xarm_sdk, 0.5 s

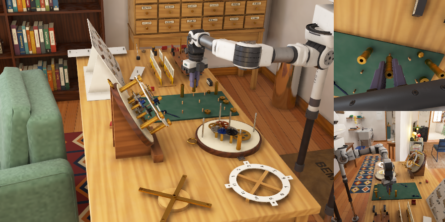R 689 -233 72, 1 0 -100, -88 -47 -1, 15. Base. Camera 1077 1433 848, -14 -87 -48, -99 15 2
arm.set_servo_cartesian([688.6, -232.6, 71.8, -179.6, -0.2, -61.8])
arm.set_gripper_position(112)
base.move(0.0, 0.0, 0.0)

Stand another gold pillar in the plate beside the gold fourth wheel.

arm.set_servo_cartesian([700.4, -133.8, 125.0, -179.7, -0.2, -59.2])
arm.set_gripper_position(0)
base.move(-0.1, 0.2, 0.0)
